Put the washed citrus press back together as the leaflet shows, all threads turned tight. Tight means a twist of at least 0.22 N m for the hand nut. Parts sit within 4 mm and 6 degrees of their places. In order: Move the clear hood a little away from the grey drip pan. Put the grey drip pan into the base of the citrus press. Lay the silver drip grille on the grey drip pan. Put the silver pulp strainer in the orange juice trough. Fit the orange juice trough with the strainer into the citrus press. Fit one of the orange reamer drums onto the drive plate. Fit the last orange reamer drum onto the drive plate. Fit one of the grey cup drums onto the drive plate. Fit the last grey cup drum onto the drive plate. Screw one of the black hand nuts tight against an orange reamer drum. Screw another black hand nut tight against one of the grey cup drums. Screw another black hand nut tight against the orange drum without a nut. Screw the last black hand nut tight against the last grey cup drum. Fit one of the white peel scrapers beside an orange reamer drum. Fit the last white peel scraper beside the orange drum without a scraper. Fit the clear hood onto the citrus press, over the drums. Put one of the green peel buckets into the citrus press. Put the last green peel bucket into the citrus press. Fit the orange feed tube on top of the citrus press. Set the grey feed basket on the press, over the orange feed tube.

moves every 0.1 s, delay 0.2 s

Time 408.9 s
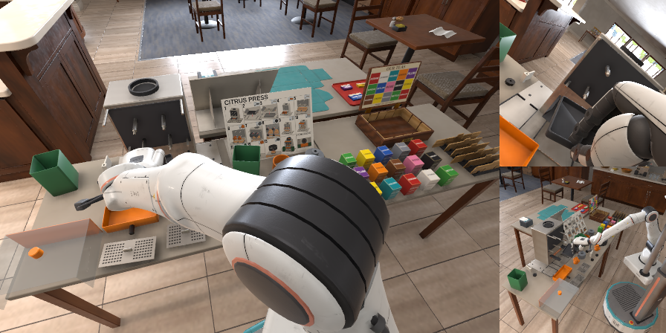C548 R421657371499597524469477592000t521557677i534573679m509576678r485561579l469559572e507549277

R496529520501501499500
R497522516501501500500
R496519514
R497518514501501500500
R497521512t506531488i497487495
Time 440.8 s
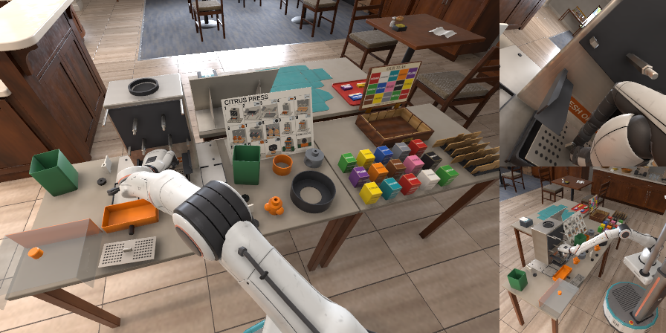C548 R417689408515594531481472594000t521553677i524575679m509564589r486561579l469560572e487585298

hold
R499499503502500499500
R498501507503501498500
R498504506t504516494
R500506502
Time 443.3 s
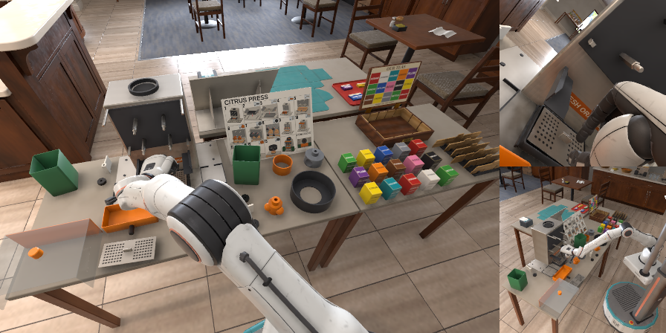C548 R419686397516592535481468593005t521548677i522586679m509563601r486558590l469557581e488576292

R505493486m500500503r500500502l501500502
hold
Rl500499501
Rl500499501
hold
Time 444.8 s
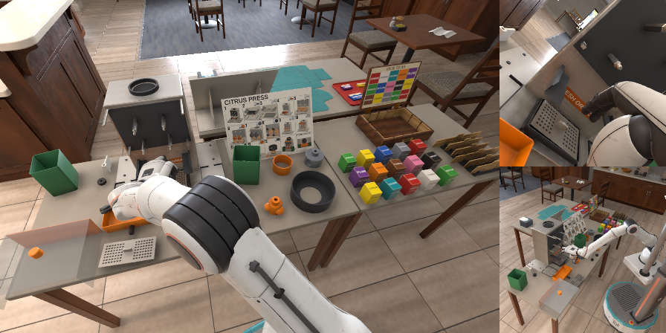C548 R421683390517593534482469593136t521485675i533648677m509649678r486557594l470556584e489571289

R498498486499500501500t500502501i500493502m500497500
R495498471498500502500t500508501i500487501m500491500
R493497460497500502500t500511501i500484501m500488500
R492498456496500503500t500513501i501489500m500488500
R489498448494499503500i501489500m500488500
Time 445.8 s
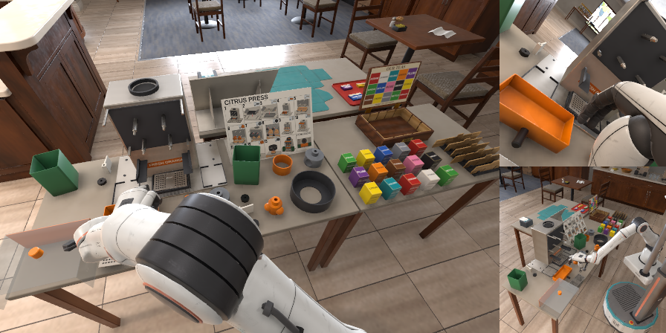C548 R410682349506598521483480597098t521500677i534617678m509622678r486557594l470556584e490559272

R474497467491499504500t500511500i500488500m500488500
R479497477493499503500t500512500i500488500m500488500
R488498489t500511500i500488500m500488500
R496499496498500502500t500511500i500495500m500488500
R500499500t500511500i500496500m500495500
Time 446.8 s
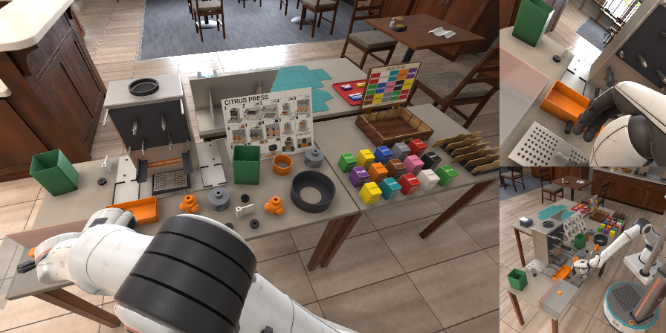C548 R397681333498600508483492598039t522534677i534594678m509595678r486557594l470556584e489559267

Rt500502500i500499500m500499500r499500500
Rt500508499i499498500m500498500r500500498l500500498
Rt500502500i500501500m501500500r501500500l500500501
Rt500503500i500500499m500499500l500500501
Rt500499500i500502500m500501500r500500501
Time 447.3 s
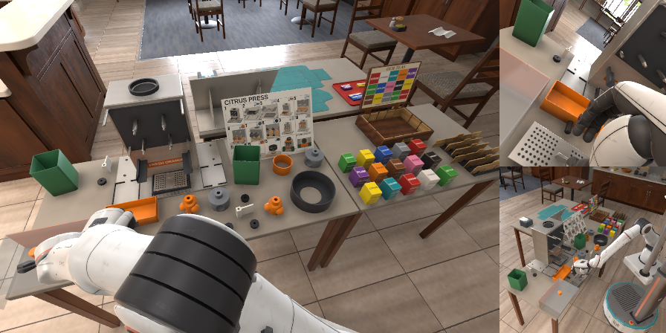C548 R397681333498600508483492598031t522540676i533592678m509593678r486557593l470556583e489559267

hold
Ri500501501
R502506500500500499500t500504500i500496500m500496500
R502517500499500499500
R502525501499499499500i500495500m500496501
R502524501t500503500i500496500m500496500
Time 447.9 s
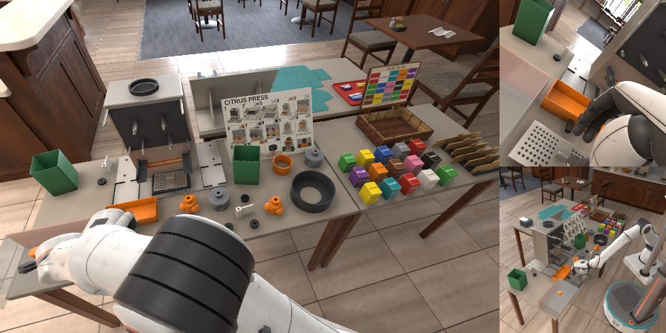C548 R398686333500600507483493598026t522543676i533590678m509590678r486557594l469556585e487560268

R502520500500500500500i500496500m500495500
R501517500t499503501i500495500m500494500
R501512500t499503500i500496500m500495500
R501505500t500504500i500495500m500495500
Rt500505500i500495500m500495500
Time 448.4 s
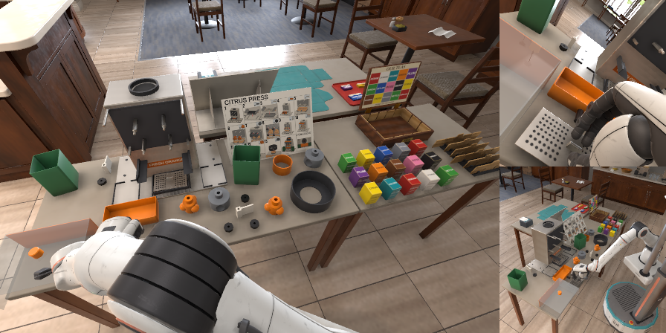C548 R398696333500600507482493598017t521546677i533584678m509583678r486557594l469556585e483566270

Ri500495500m500495500
Rt500504500i500495500m500500499
Rt500505500i500495500m500501500
Rt500505500i500495500m500502500
Rt500501500i500498499
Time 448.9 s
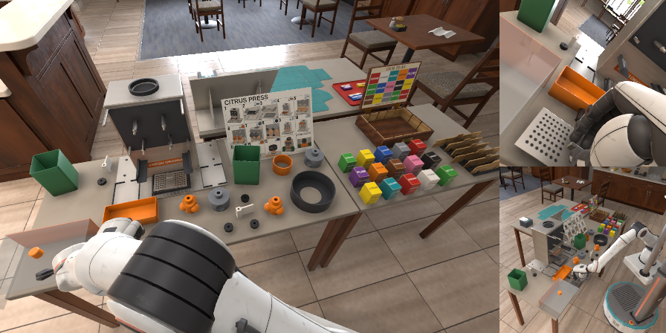C548 R398696333500600507482493598006t521552677i534577679m509580678r486557594l469556585e483566270

Rt501506498i499496498m500497499r500500499l501500499
Rt501513495i498493497m500493497r500500496l501500496
Rt502519493i497490496m499491496
Rt502517494r500500496l501501496
Rt502517494i498489496r500500496l501501496
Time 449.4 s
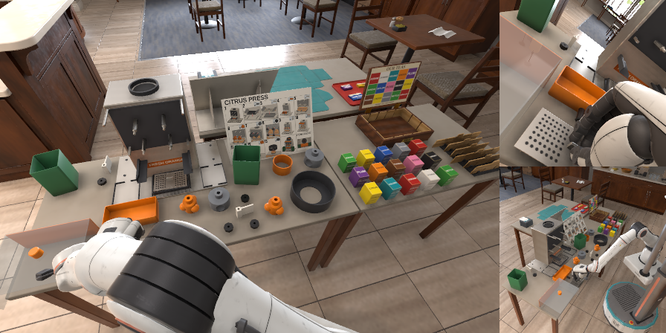C548 R398696333500600507483493598001t521555676i533576678m509578677r486557590l470556581e483566270

Rr500500496
Rr500501496l500501497
Rr500501496l500501497
R501496500
R502485500r500501496l500501497
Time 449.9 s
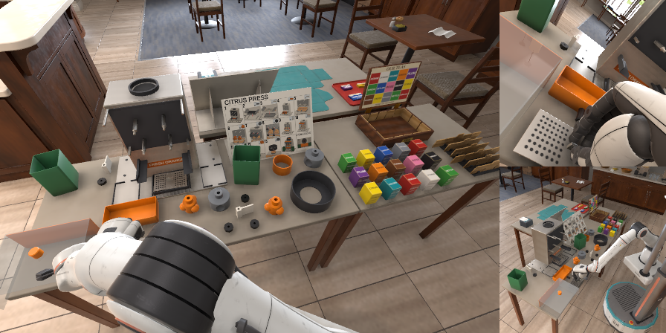C548 R398696333500600507482493598001t521555676i534575678m508578677r486557584l470558576e483566270

R503472501500499500500
R506462505499498499500
R510461510498496498500r499502498l500501498
R508462521498494498500
R504468532498493498500
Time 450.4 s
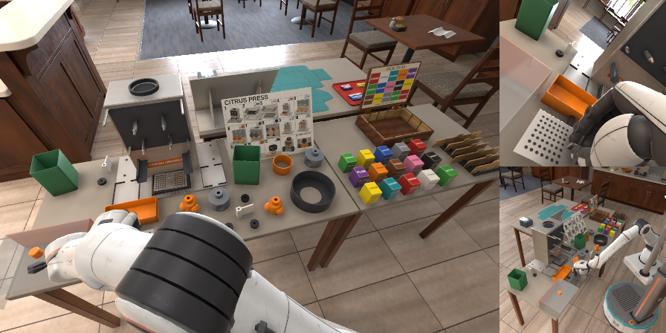C548 R400682335501600506479494598001t521555676i534575678m508578677r486558581l469559573e490558269

R493479543499495499500r499502499
R484492547501497501500
R480505545502499502500
R482511538502501503500
R485513530502501503500
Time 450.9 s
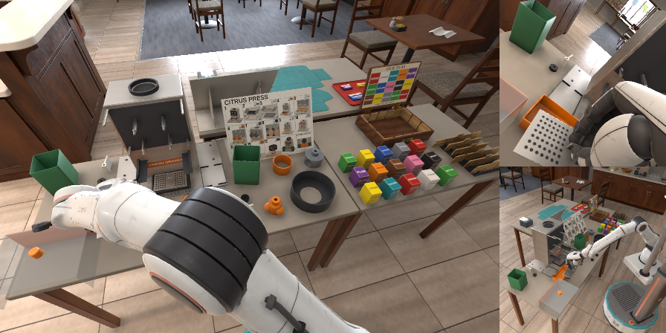C548 R395674356502600505471496596001t521555676i534575678m508578677r485561579l469560572e489563278

R489511522502501503500
R492510517502501503500
R493509514502501503500
R496505508502501502500
R499501502
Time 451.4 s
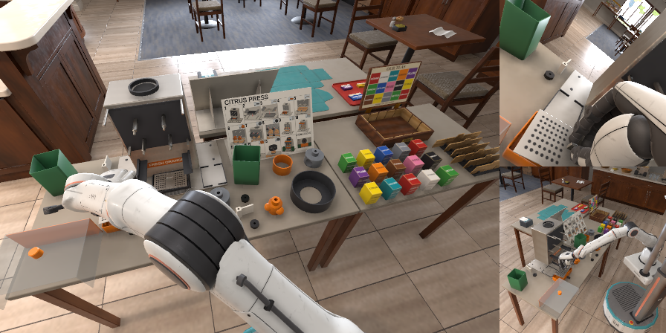C548 R389681369499600506473494596001t521555676i534575678m508578677r485561579l469560572e484575285

hold
hold
R501505499500505500500
R501512500500510499500
R501517500500507499500
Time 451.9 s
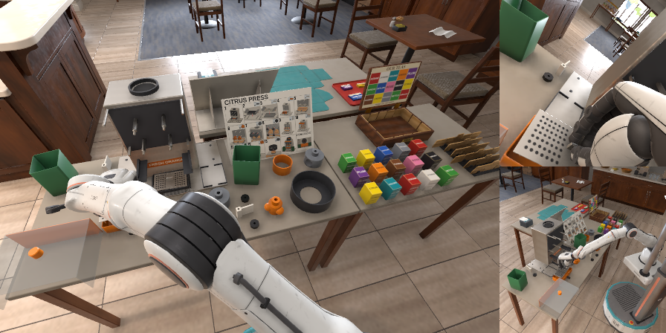C548 R388682370498600507476492597001t521555676i534575678m508578677r485561579l469560572e483576285

R501518499
R501519499
R501520499
R501514499
R501508499
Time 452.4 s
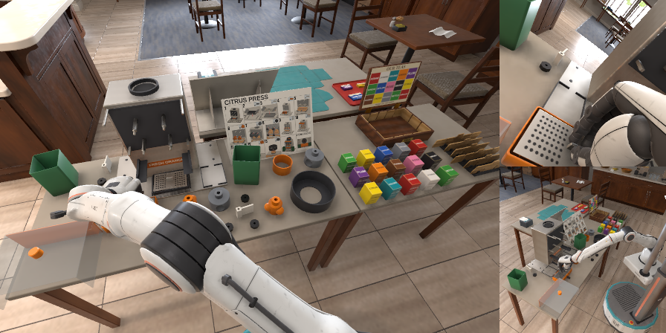C548 R388693370500600507482493598001t521555676i534575678m508578677r485561579l469560572e479583286

hold
hold
hold
R501500500500501500500t503513496i498492497m500494497
Rt501504499i499497499m500498499
Rt500499500i500501500m500501500
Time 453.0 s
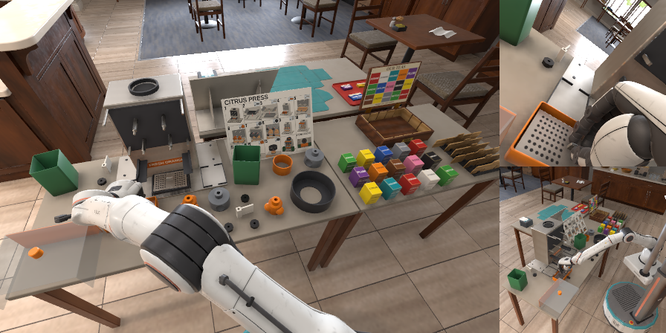C548 R388695370500600507482493598001t521555676i534575678m508578677r485561579l469560572e479585287

Rt500499500i500502500m500501500
R501500499500499500500t500498500i500502500m500502500
Rt500498500i500502500m500502500
R501498500t500496500i500506500m500505500r500499502l500499502
R501496500i500507500
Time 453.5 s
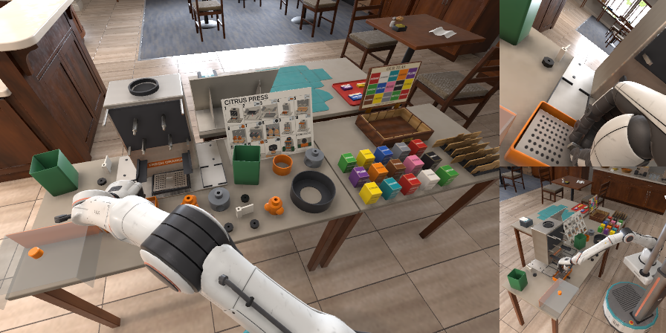C548 R388695370500600507482493598006t521552676i534578678m509580677r485561579l469560572e479585287

R501486500r500497509l501497507
R501477499r500498506l502497509
R501475499r501496506
R501481499i499500500r501498505l500501504
R501489500l500500503
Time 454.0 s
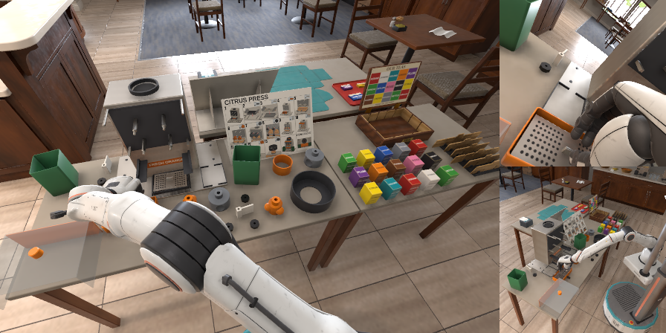C548 R388688370500600508482492598015t521549676i534585678m509585677r486557587l470556581e480581286

Rr500500503
Rr500501502
Rl501499501
R501499498t500497500i500503500m500503500r499501502
R502498493504500500500t500492500i500508500m500508500
R502496488508500500500
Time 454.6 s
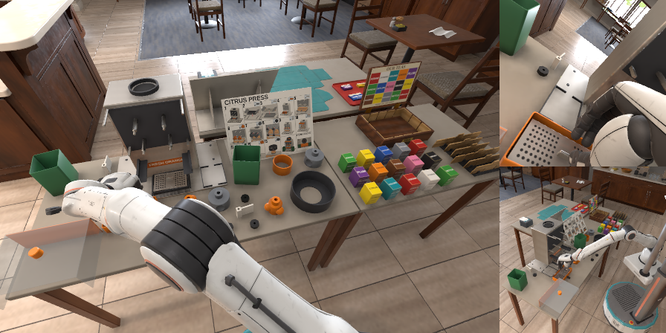C548 R389685370500600507482493598016t521548676i533585678m509585677r486557593l470555585e481579285

R502494483511499501500
R503495480513498501500
R503495479512496502500
R502495481510495503500
R502496485508496504500
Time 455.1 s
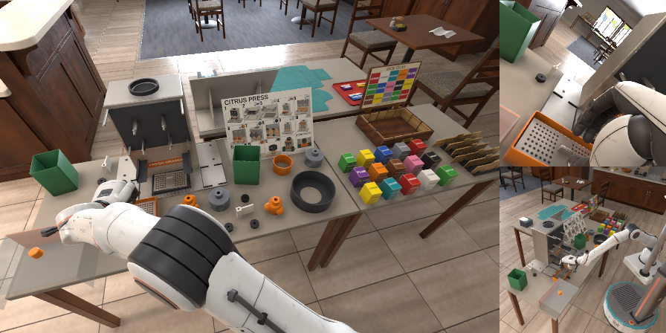C548 R389683362497596527479473594031t521541676i533593678m509593678r486557594l470555585e482572278

R502498487506496503500
R502499493
R501499498500499501500
hold
R501499500500500500500
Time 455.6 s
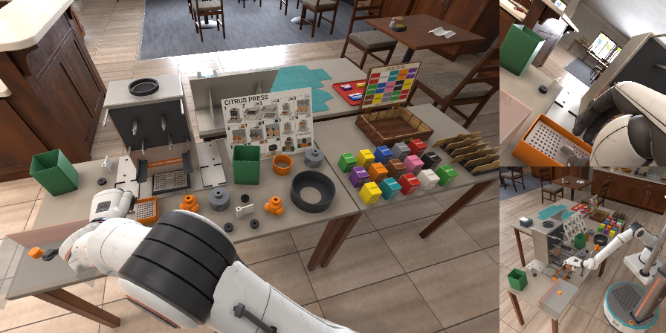C548 R389682357490593535475464590031t521541676i533593678m509593678r486557594l470555585e483568274

R501499499
hold
R501502500t501503500i500497500m500498500
R502512500500500499500t501505500i500495500m500496500
R502523500499501499500i500495500
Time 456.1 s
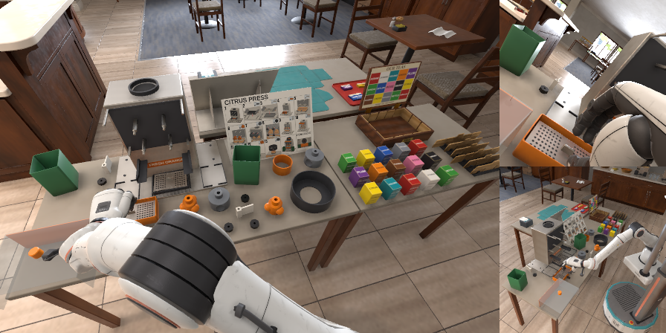C548 R389683357491593535475464590028t521542676i533591678m509592678r486557594l470555585e483568274

R502526500499501499500t500504500i500495500m500496500
R501522500t500503500i500495500m500496500
R501519500t500503500i500495500m500496500
R501516500t500503500i500494500m500496500
R501509500t500503500i500494500m500496500
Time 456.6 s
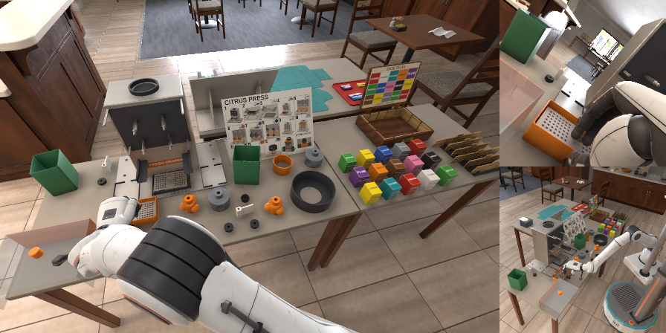C548 R390694357493594534475465591016t522547676i533584678m509586678r486557594l470555585e478576276

Rt500502501i500494500m500496501
Rt500501501i500494500m500496500
R502502500t500501501i500499499m500495500
Rt499502501i500500499m500494500
Rt499503500
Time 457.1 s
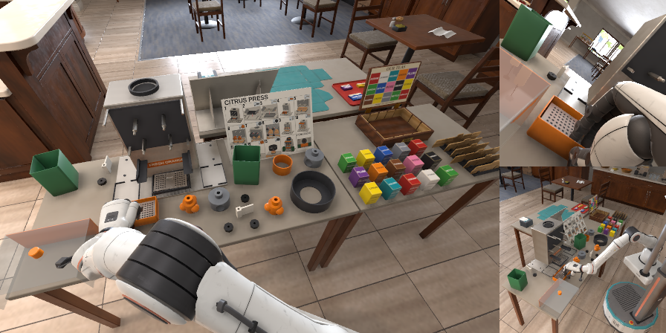C548 R390696357492594534475465590003t522554676i534578679m509580678r486557594l470555585e478577276

Rt499501501m500500499
Rt500507497i499494498m500495496r500501499l500500498
Rt501516493i498489496m499490494r500500496l501500496
Rt502523490i497486495m499485493
Rt502522491m499487494r500500496l501501496
Rr500500496l501501496
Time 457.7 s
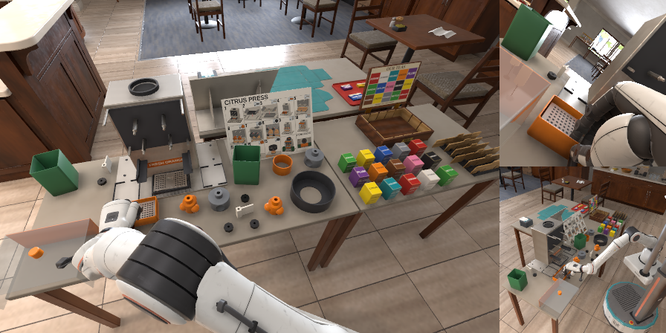C548 R390697357492594534475465590000t522558675i534577678m509578678r486557591l470555582e478577276

Rr500501496
Rr500501496l501501497
R502498499r500501496l500501497
R502487499503500500500
R504474498505500501500r500501496l500501497
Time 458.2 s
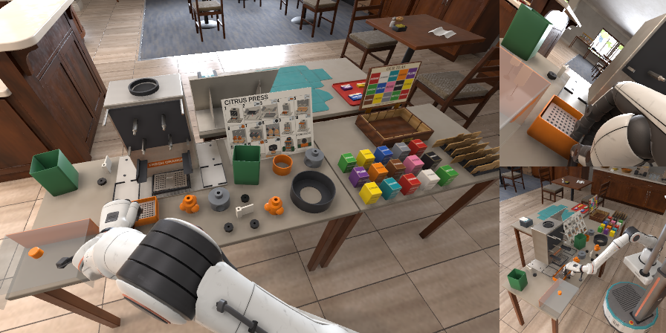C548 R390697357492594534475465590000t522558675i534577678m509577678r486557585l470557577e478577276

R510467494504500502500
R519468491503500501500
R530469491r499502498l500501498
R539468493501500500500
R545466501
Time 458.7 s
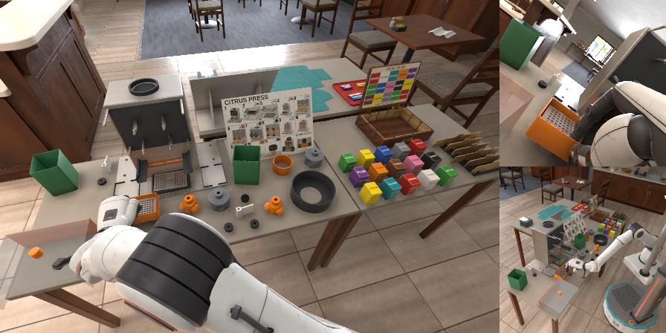C548 R396684355490591539476460588000t522558675i534577678m509577678r486558581l469558573e486564272

R547464510500500500500r500502499
R545465522
R539467530500500500500
R527475534
R516483534501501500500
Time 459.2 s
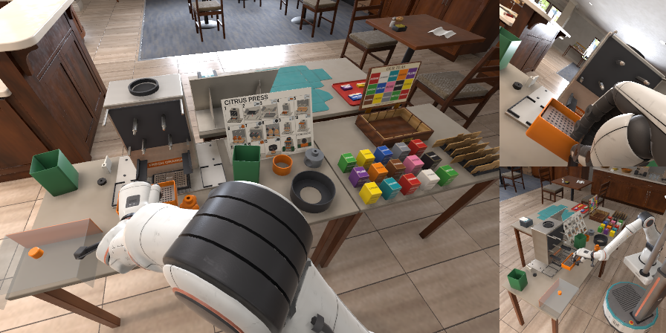C548 R418666360489591539475459588000t522558675i534577678m509577678r486561579l469559572e505547271

R505491533
R498496531
R495500528
R494500525
R497499515
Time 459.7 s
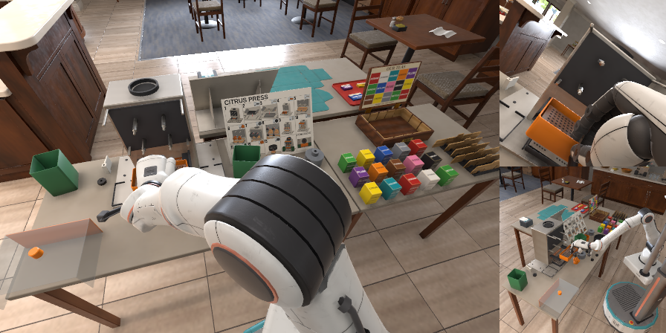C548 R423661378489591539476460588000t522558675i534577678m509577678r486561579l469559572e506549278

hold
hold
hold
hold
R500498500
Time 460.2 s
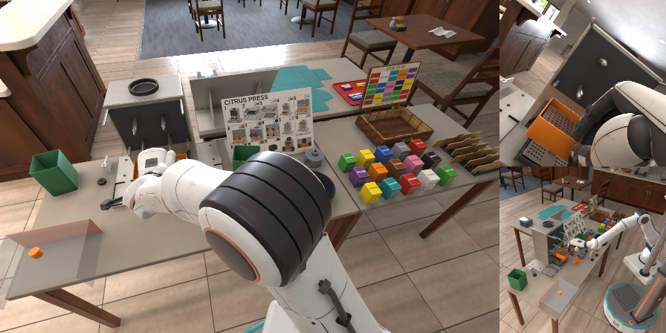C548 R421661383489591540476459588000t522558675i534577678m509577678r486561579l469559572e505551280

hold
R500498499
hold
hold
hold
R499500505502500500500
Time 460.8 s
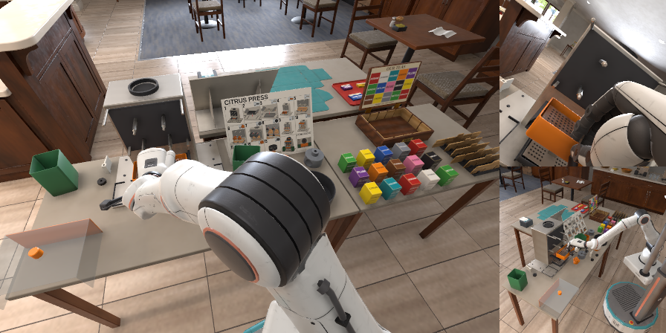C548 R421661383489591540476459588000t522558675i534577678m509577678r486561579l469559572e505551280

R498502511504500500500
R497504514504500500500
R497503513504500500500
R499503508
R500503504
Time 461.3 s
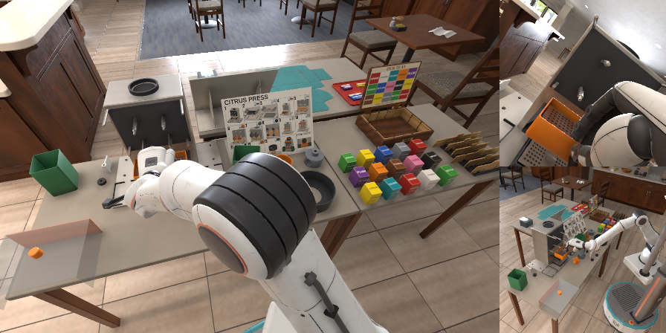C548 R420663389490589544476455586000t522558675i534577678m509577678r486561579l469559572e502555283

R500504501
R500505501
R500504501
R500503502
Rt503521492
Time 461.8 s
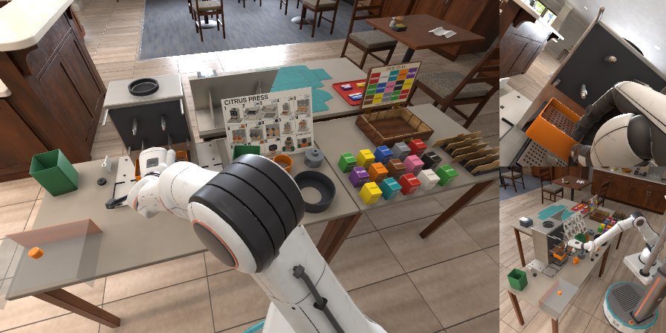C548 R419666391490589544476455586000t522558675i534577678m509577678r486561579l469559572e501557285

hold
hold
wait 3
R502499499
hold
hold
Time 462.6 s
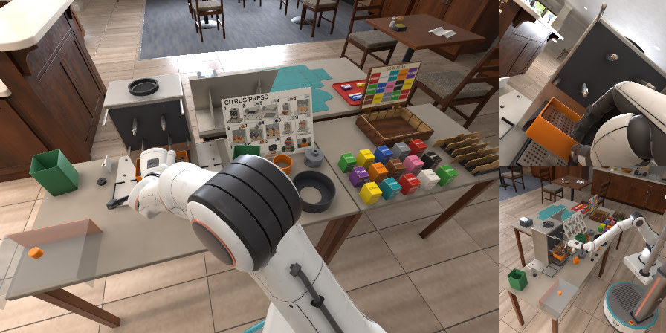C548 R419667391490589545476454586000t522558675i534577678m509577678r486561579l469559572e500558285

hold
Rt502511496i498494498m499494497
Rt499500500i500499500m500499500
Rt500499500i500501500m500501500
Rt500498500i500501500m500502500
Rt500498499i500502499m500502499
Rt500497500i500503499m500502499
Rt500493501i500505500m500505500r500498505l501498505
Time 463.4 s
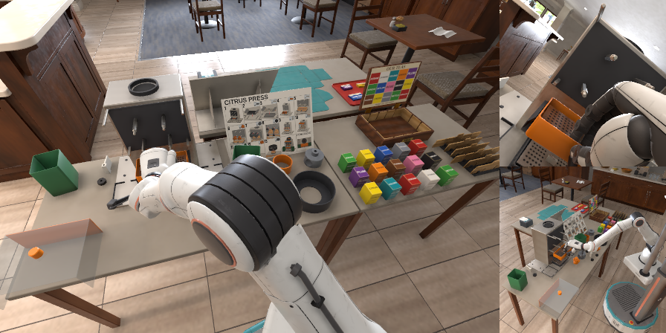C548 R419667391490589545476454585003t522556675i534580678m509580678r486561579l469559572e500558285

Rt499491502m500504500l500498504
Rt499491501r500497510l501497508
Rt499493501r500499506l500499505
Rt500495501r500500505
Rt500497501r500500503l501500502
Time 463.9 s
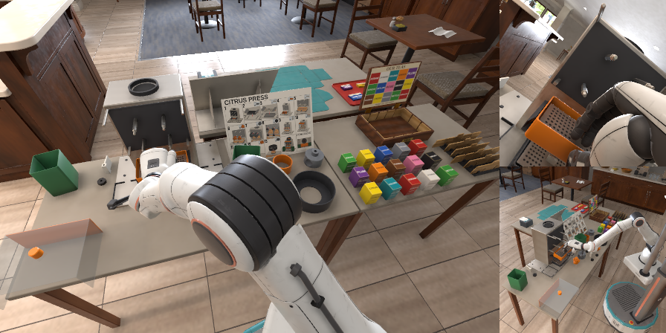C548 R419667391490589545476454585017t521546676i534584678m509584678r486558589l469556580e500558285

R499498501r500499504l501500502
R497495503501500501500r500500503l501500502
R496494505503500501500t500501500r500499502l500500503
R497496506505500501500t500502500
R498498506505500502500t500503500
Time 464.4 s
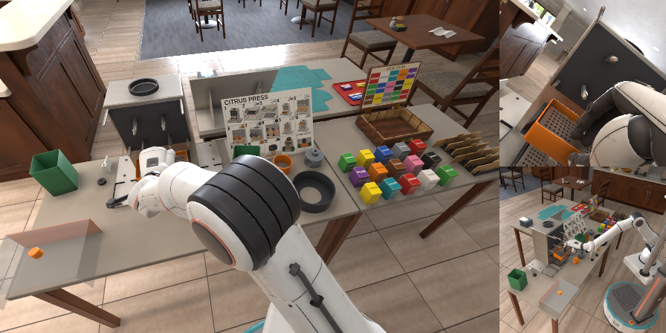C548 R418665393489588546476452585019t521544677i534584678m509584678r486558593l470556583e500558286

R499500508505500502500
R499500509505500501500t500502500
R498500509504500501500
R498500508t500501500
R499500508502500501500
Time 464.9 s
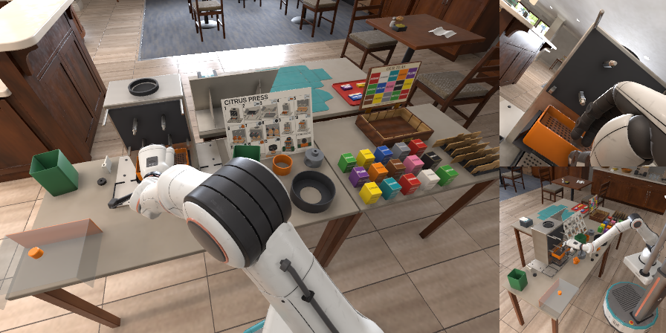C548 R416665398487584553477445580016t521548677i534584678m509584678r486557594l469556584e498561288

R500499506502500501500
R500499503
hold
hold
hold
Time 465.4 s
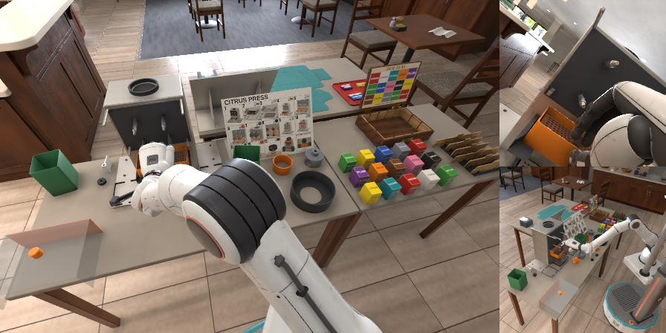C548 R416665400486582555478443579015t521549677i534584678m509584678r486557594l469556584e497563289

R503488493t501494499i500505500m500505500
R505478485t501486499i500511500m500511500
R506476477t500483500i500515500m500515500
R507484472t500483500i500517500m500517500
R509489472498501500500t499490500i500511500m500511500
R513494476496503499500t500495500
